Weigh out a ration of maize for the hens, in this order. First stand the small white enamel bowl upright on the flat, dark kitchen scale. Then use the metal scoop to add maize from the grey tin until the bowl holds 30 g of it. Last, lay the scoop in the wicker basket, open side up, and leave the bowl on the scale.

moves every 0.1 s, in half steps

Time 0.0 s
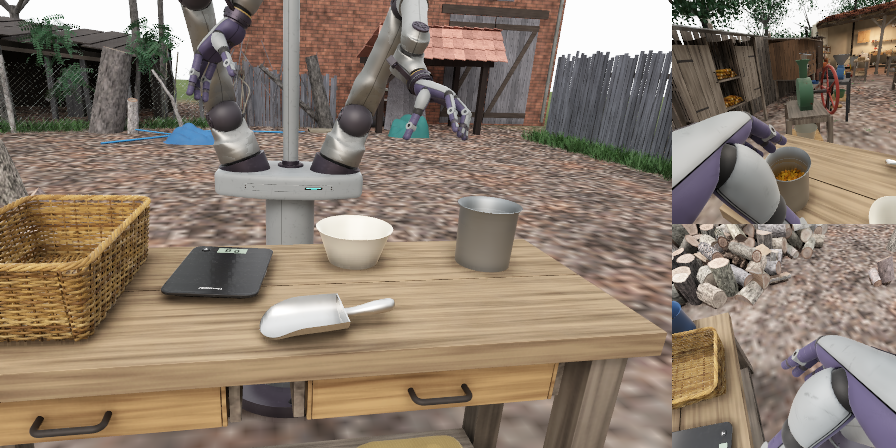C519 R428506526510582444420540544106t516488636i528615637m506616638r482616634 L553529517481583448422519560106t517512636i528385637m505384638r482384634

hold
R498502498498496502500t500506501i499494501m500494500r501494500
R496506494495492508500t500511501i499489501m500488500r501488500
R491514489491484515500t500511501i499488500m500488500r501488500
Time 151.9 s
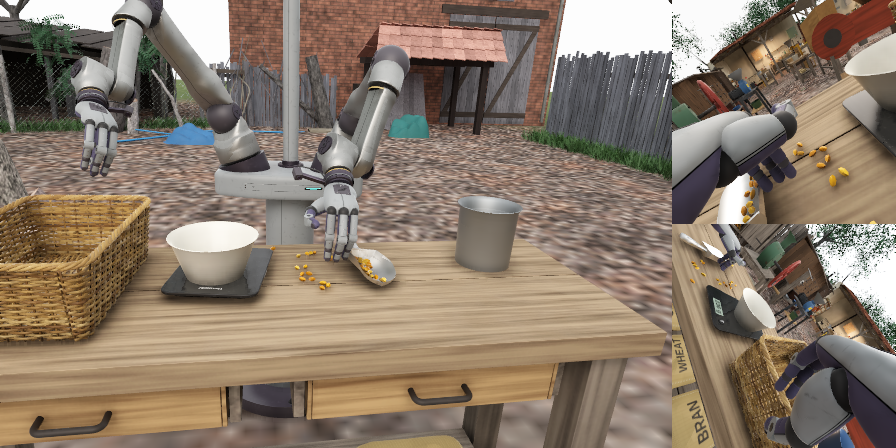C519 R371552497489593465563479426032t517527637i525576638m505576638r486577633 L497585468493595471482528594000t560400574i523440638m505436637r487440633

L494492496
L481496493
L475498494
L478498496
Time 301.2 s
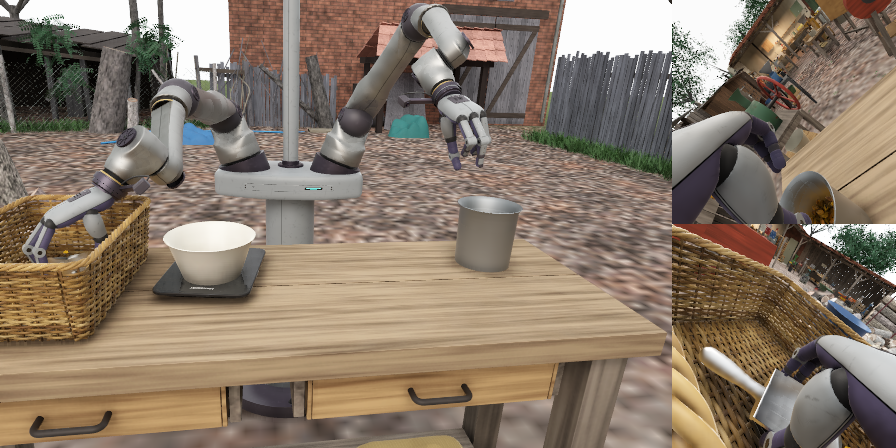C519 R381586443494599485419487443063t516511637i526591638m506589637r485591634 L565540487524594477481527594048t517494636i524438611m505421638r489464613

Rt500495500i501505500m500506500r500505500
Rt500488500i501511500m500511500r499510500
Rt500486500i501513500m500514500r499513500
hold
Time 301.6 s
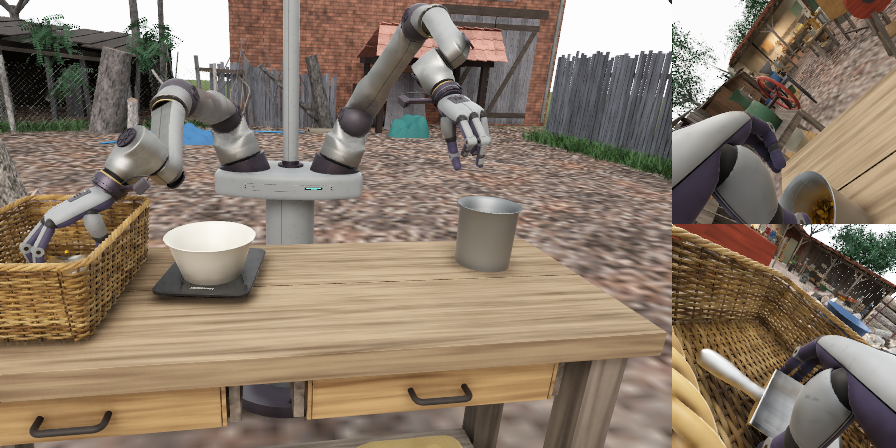C519 R381586443494599485419487443085t516500637i527602638m506601637r484602634 L565540487524594477481527594048t517494636i524438611m505421638r489464613

hold
Rt501499500
Rr500501500
hold
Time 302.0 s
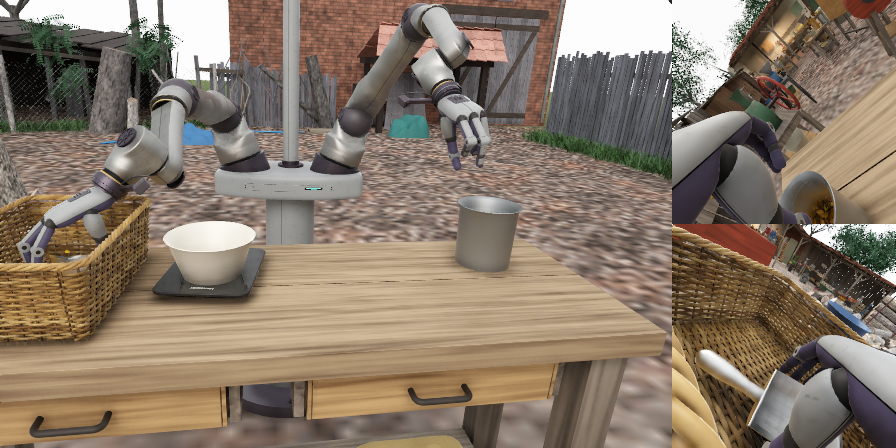C519 R381586443494599485419487443094t516496637i528606638m506606637r483607634 L565540487524594477481527594048t517494636i524438611m505421638r489464613

hold
hold
hold
hold
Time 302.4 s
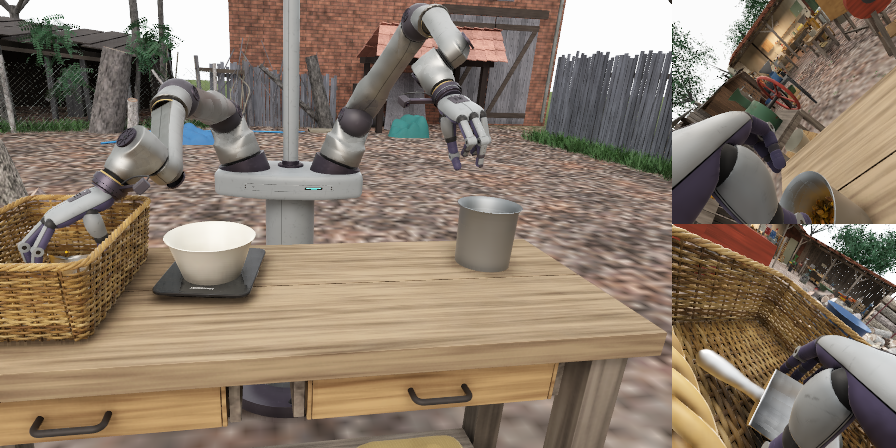C519 R381586443494599485419487443094t517496637i528606638m506606637r483607634 L565540487524594477481527594048t517494636i524438611m505421638r489464613

hold
hold
hold
hold
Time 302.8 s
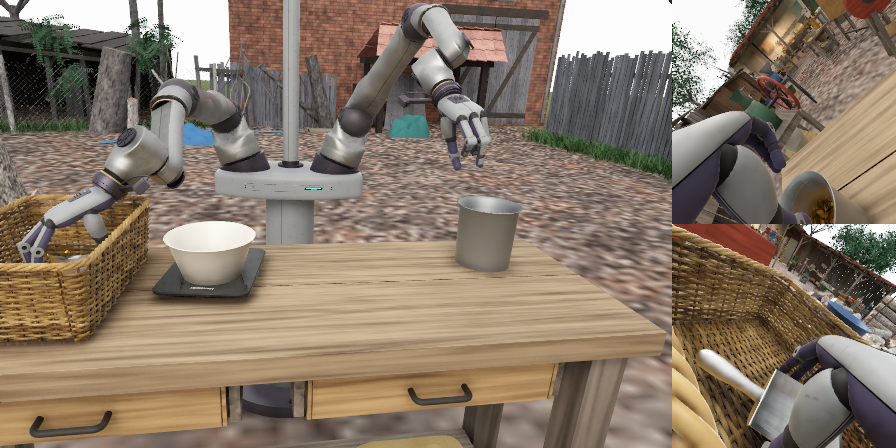C519 R381586443494599485419487443094t517496637i528606638m506606637r483607634 L565540487524594477481527594048t517494636i524438611m506421638r489464613

hold
R500494500
R500488500
R500474502
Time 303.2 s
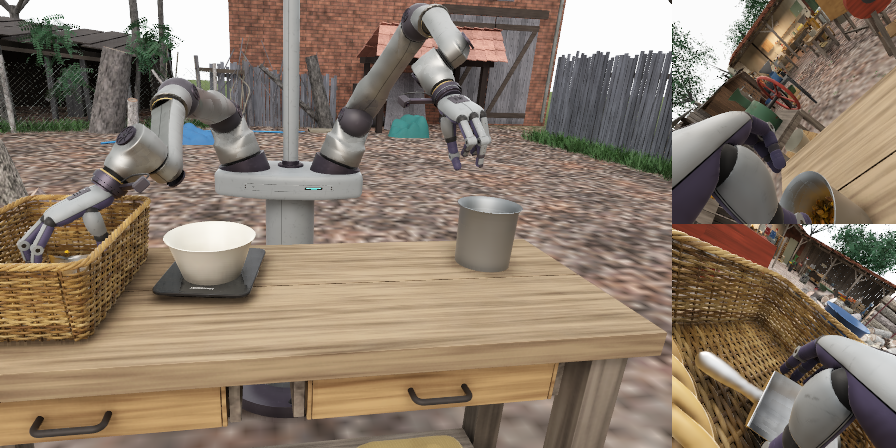C519 R381585443494599485419487443094t517496637i528606638m506606637r483607634 L565540487524594477481527594048t517494636i524438611m505421638r489464613

R500460502
R500440500
R500424498
R498408498
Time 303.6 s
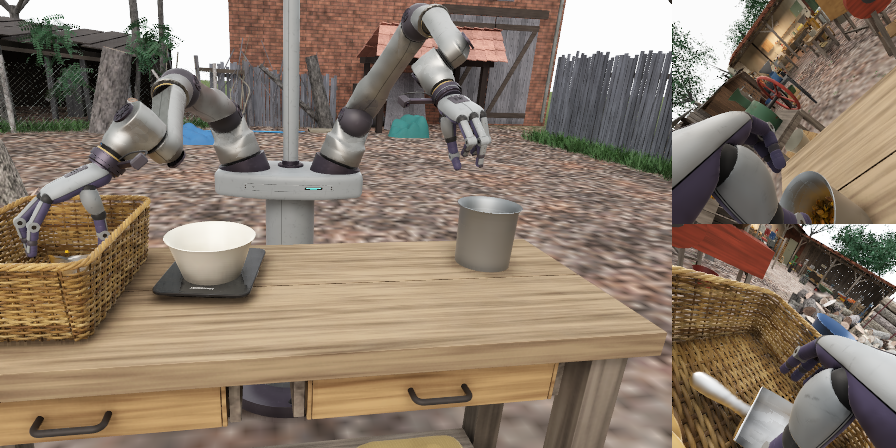C519 R381572443494599485419487443094t517496637i528606638m505606637r483607634 L565540487524594477481527594048t517494636i524438611m505421638r489464613

R498402498
R496406502
R490416507
R479432516
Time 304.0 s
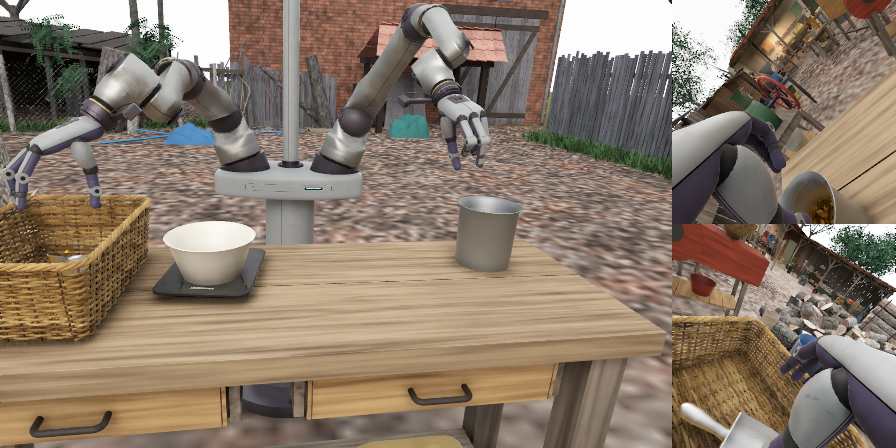C519 R380552444494599485419487443094t517496637i528606638m506606637r483607634 L565540487524594477481527594048t517494636i524438611m505421638r489464613

R468442527
R447448544
R434456559
R423464568
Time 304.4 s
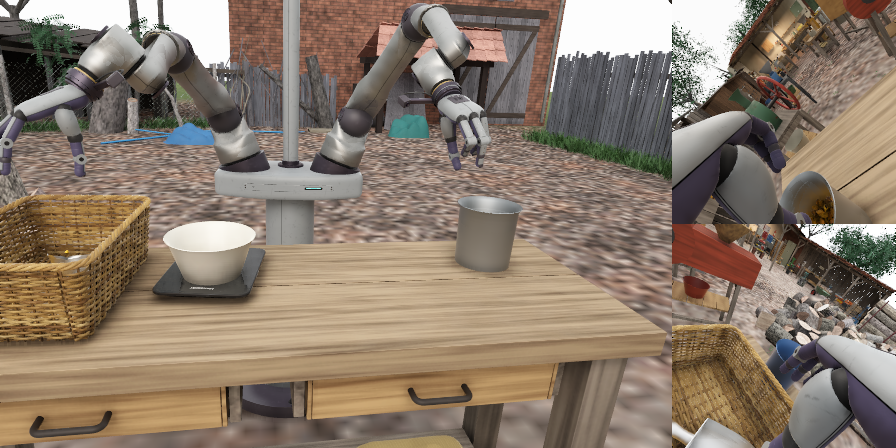C519 R371542451494599485419486443094t517496637i528606638m505606637r483607634 L565540487524594477481527594048t517494636i524438611m506421638r489464613

R415472573
R406478577
R404486578
R413492569
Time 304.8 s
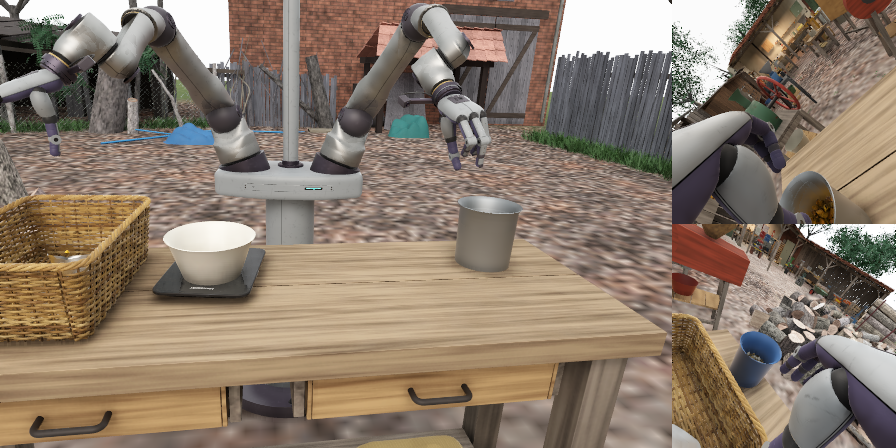C519 R349536469494599485419486443094t517496637i528606638m506606637r483607634 L565540487524594477481527594048t517494636i524438611m505421638r489464613

R428494558
R449496542
R468496527
R485498513
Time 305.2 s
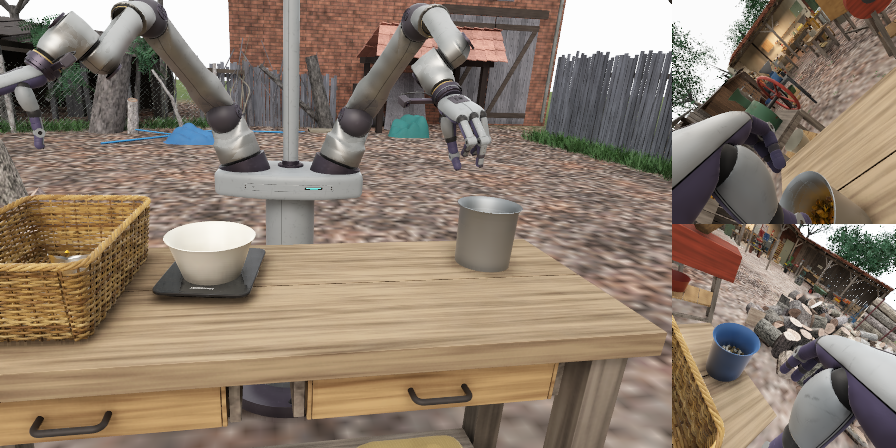C519 R338535478494599485419487443094t517496637i528606638m506606637r483607634 L565540487524594477481527594048t517494636i524438611m505421638r489464613

hold
hold
hold
L499496512t501492494i502477509m500539466r500505479
L498492526t500491486i502476512m500539468
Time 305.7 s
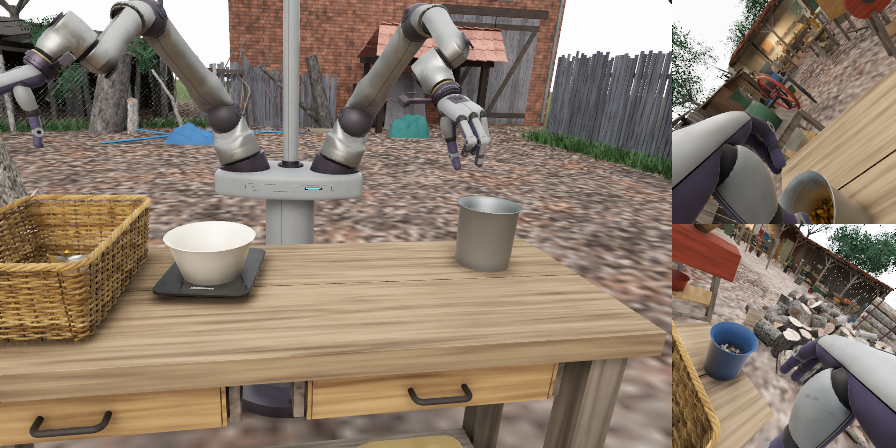C519 R337535479494599485419487443094t517496637i528606638m505606637r483607634 L565540487524594478481527594047t517494636i524437611m505423637r489465612

L498486548t501494487
L499482564i501493503m500507490r500501494
L497478572t501500497m500505491r500500495
L495482573
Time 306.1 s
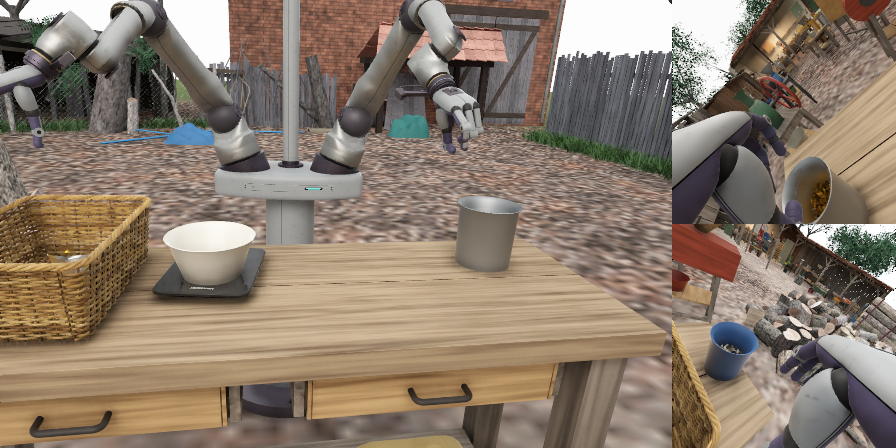C519 R337535479494599485419487443094t517496637i528606638m505606637r483607634 L565536498524594477482528594032t518485622i526414623m506461605r489469591

L496486556t498499499r500500498
L499492536t499500500
L499498518t499500500
hold
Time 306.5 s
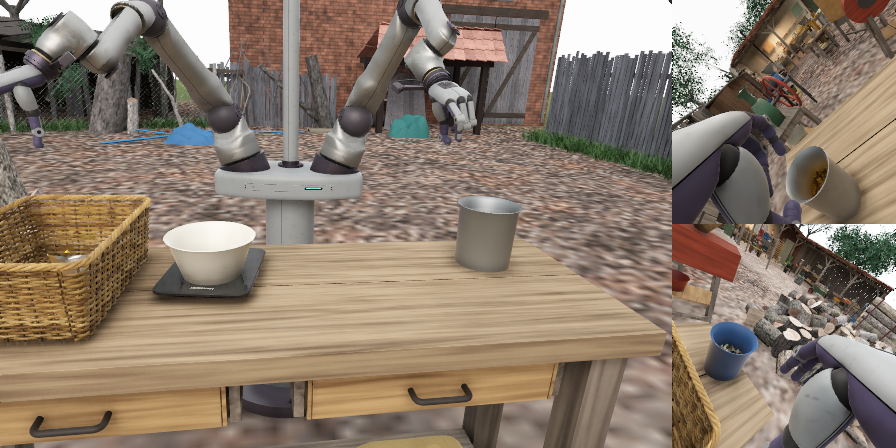C519 R337535479494599485419487443094t517496637i528606638m505606637r483607634 L564534509524594477481528594030t517485621i526413622m505464599r489469588

hold
hold
L500500500
hold
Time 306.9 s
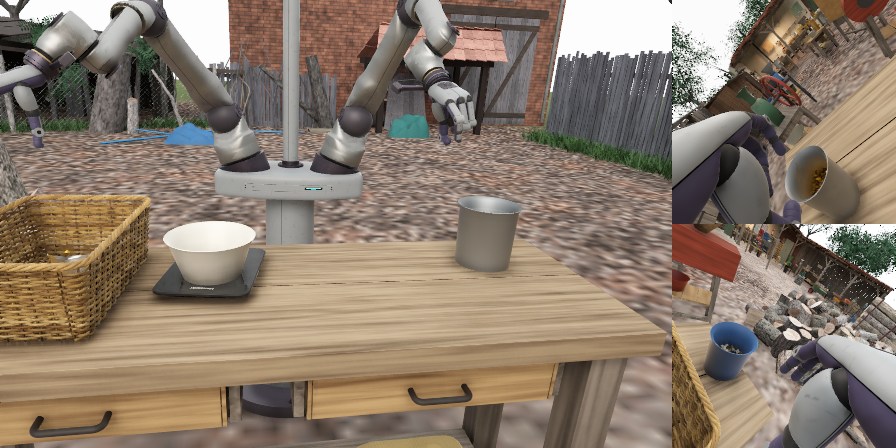C519 R337535479494599485419487443094t517496637i528606638m505606637r483607634 L564534509524594477481527594030t517485621i526413622m505464599r489469588

hold
hold
hold
hold
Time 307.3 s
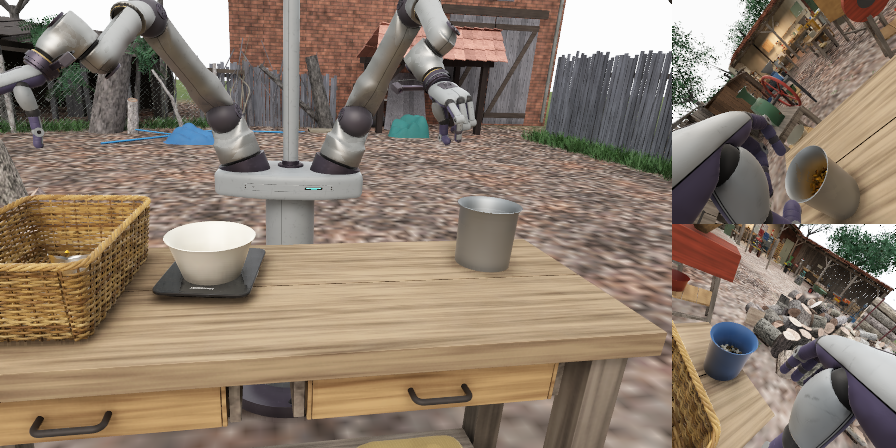C519 R337535479494599485419487443094t517496637i528606638m505606637r483607634 L564534509524594478481527594030t517485621i526413622m506464599r489469588

hold
hold
hold
hold
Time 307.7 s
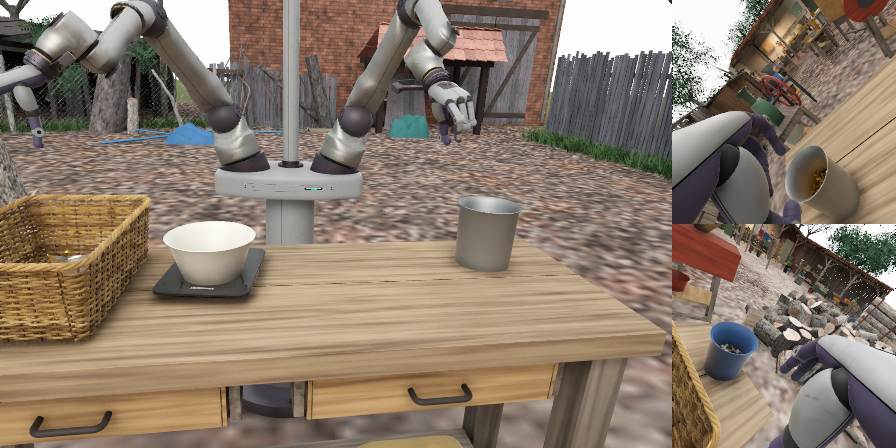C519 R337535479494599485419487443094t517496637i528606638m506606637r483607634 L564534509524594478481527594030t517485621i526413622m506464599r489469588

done
